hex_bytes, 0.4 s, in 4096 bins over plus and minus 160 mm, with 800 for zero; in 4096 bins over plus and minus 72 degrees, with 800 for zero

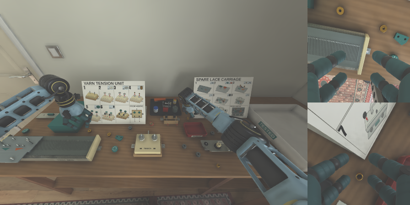R 268 539 517, 39 90 22, 50 -1 -86, 26, tips 19 -21 131, 19 21 131, -19 21 131, -19 -21 131. L -358 413 324, 0 100 0, 99 0 17, 36, tips 19 26 131, 19 -26 131, -19 -26 131, -19 26 131. Base. Head 0 40. Camera 596, 0 65 76, 100 0 0

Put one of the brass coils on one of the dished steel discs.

78A80D8F4800800800C4F800800800800800800800800800800800800800800800800800800AD5800800800800800800800800800800800800800800800800800
